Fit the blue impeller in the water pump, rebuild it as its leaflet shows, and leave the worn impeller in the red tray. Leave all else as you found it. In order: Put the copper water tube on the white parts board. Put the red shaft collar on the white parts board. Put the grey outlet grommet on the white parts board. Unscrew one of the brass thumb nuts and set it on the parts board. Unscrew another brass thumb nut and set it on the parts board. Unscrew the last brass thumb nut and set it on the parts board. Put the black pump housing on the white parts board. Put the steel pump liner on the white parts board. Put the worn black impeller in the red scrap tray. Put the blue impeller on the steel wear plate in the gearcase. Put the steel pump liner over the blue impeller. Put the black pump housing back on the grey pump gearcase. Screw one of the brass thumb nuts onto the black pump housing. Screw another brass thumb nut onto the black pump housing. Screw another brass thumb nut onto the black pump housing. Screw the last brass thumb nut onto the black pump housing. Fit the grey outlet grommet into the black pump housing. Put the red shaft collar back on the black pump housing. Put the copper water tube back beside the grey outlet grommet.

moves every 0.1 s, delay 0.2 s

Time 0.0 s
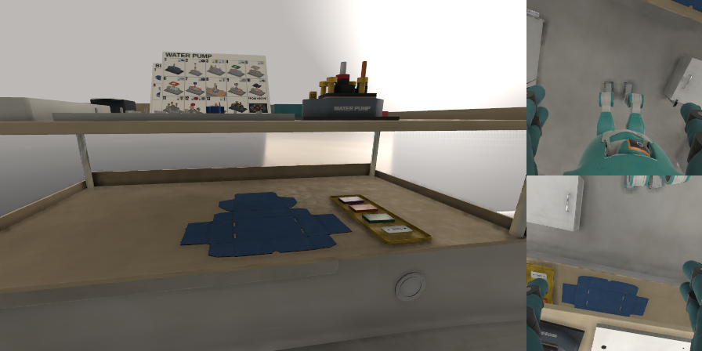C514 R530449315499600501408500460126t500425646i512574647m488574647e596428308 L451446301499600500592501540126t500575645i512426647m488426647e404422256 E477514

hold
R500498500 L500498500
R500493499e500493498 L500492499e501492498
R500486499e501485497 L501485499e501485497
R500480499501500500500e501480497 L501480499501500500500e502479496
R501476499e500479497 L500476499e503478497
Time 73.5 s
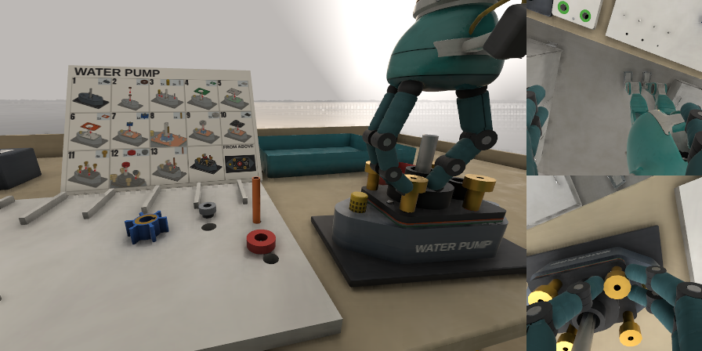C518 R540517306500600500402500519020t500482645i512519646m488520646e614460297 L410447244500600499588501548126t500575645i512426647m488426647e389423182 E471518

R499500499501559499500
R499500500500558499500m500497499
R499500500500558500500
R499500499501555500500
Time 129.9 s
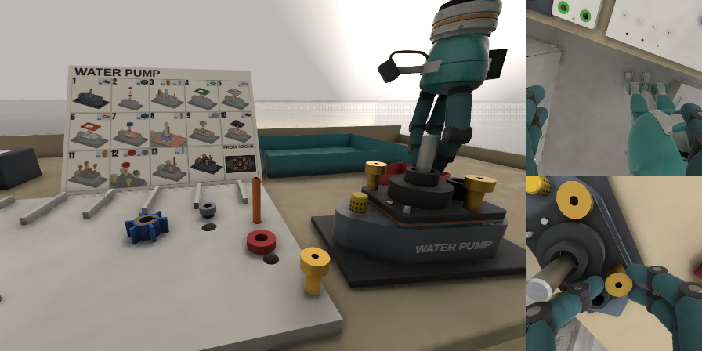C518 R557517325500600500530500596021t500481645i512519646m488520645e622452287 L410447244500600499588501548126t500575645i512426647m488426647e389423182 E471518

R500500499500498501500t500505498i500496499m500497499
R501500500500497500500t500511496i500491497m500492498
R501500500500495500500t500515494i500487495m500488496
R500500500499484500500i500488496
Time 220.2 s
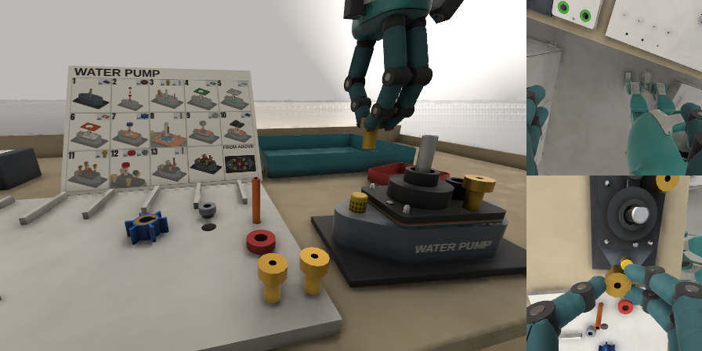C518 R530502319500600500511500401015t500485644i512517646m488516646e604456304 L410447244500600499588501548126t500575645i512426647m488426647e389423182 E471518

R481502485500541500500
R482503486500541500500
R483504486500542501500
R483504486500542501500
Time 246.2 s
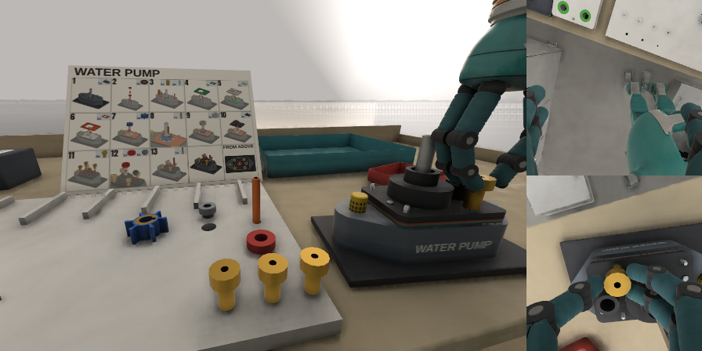C518 R560517309500600500400500497021t500481645i512520647m488519647e625442276 L410447244500600499588501548126t500575645i512426647m488426647e389423182 E471518

R500500500500457501500t500509497i500491497m500493498
R499499501499447501500t500509497i500491497m500492498
R499499501499443500500t500510496
R499500500500442500500t500512495i500490497m500490497
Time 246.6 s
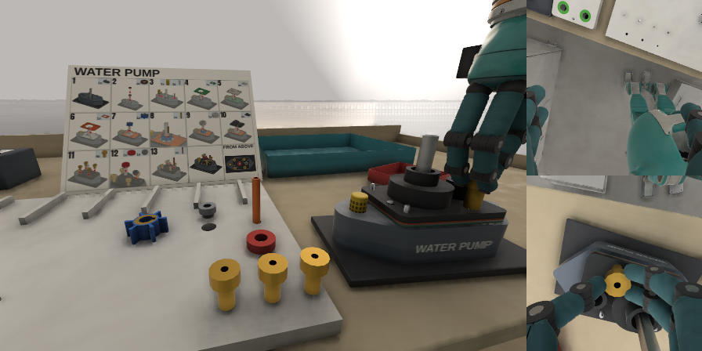C518 R560517309500600500415500448016t500484644i512517646m488517646e625442276 L410447244500600499588501548126t500575645i512426647m488426647e389423182 E471518

R499500500500441501500t500514494i500489496m500489496
R499500500499441501500t500515494i500488496m500489496
R499500499499442500500
R500500499500446500500
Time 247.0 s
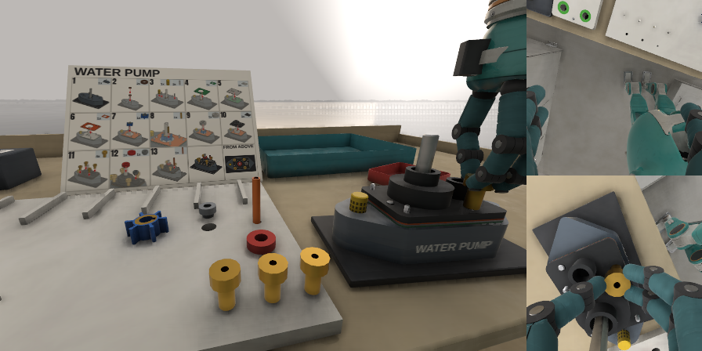C518 R559517309500600500498500400015t500484644i512516646m488516646e625442277 L410447244500600499588501548126t500575645i512426647m488426647e389423182 E471518

R500500499500466500500
hold
hold
hold
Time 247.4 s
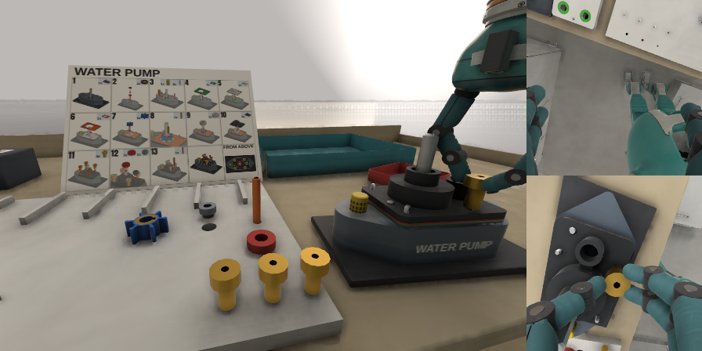C518 R559517309500600500548500412015t500484644i512516646m488516646e625442277 L410447244500600499588501548126t500575645i512426647m488426647e389423182 E471518

Rt500508497i500494498m500494498
R501500500500504500500t500499500i500499500m500499500
R501500500500517500500t500499500i500501500m500502500
R501500500500532500500t500498500i500503500m500503500
R501500500500545500500
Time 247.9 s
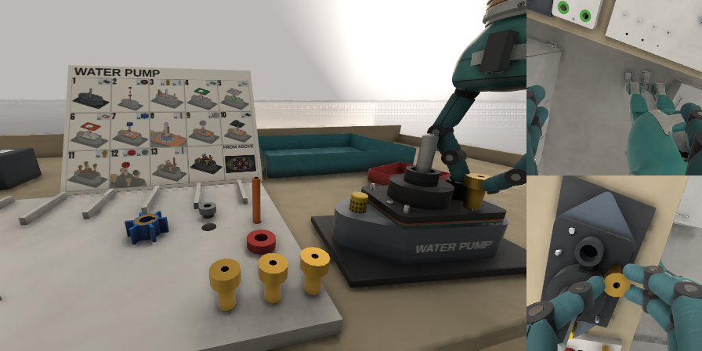C518 R559517309500600500538500407018t500482645i512517646m488517647e625442277 L410447244500600499588501548126t500575645i512426647m488426647e389423182 E471518

R501500500500554500500
R501500500501557499500
R501500500501559499500
R501500499500559500500e502502499
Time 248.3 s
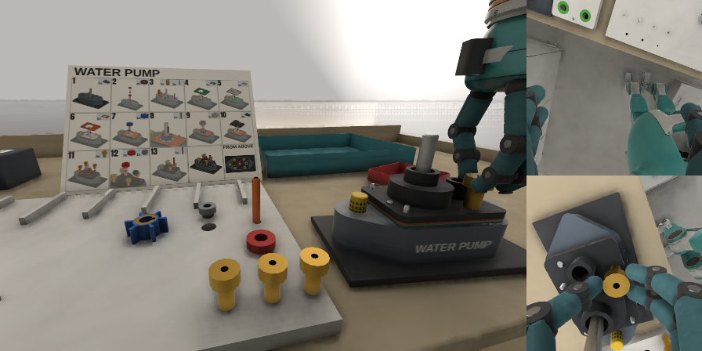C518 R560517309500600500463500407021t500481645i512519646m488519646e625442277 L410447244500600499588501548126t500575645i512426647m488426647e389423182 E471518

R501500499500558500500
R500500500501558499500
R500501499500554499500
R500499500500533500500
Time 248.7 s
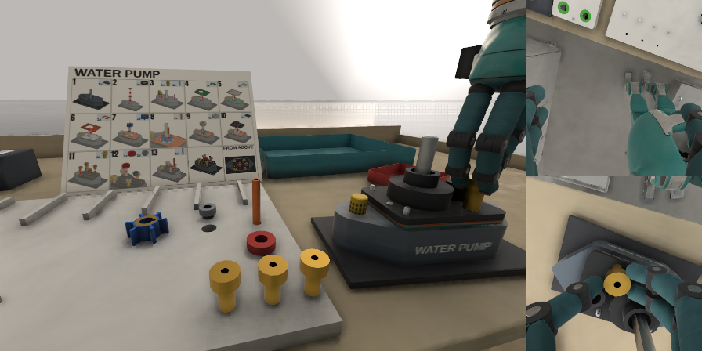C518 R560518309500600500408500461022t500481645i512519646m488520647e626442276 L410447244500600499588501548126t500575645i512426647m488426647e389423181 E471518

R500499500500512500500
hold
hold
R500501500500498500500t500503500i500496500m500496500
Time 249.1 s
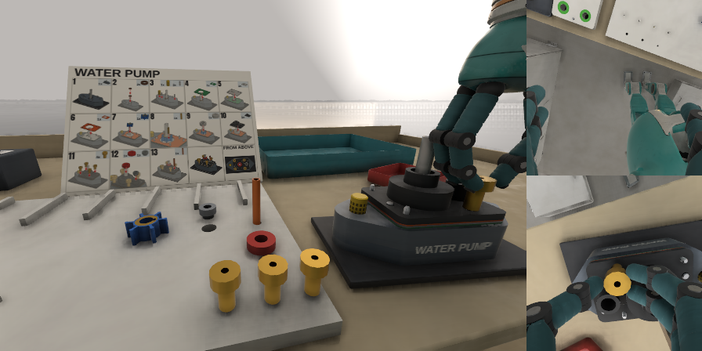C518 R560517309500600500400500501022t500481645i512520646m488520646e625442276 L410447244500600499588501548126t500575645i512426647m488426647e389423182 E471518

Rm500495500
R500500500500497500500t500501500i500499500m500498500
R500500500500494500500t500507497i500495498m500494498
R500500500500484500500t500514494i500490496m500489496
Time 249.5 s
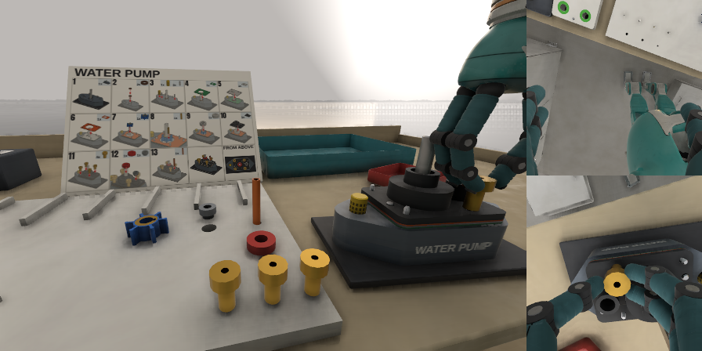C518 R560518309500600500400500499019t500482645i512518647m488518647e625442276 L410447244500600499588501548126t500575645i512426647m488426647e389423182 E471518

R500500500500471501500t500515493i500488495m500488495
R500500500500457501500t500515494i500488496m500487495
R500500500500447500500
R500500500499443500500
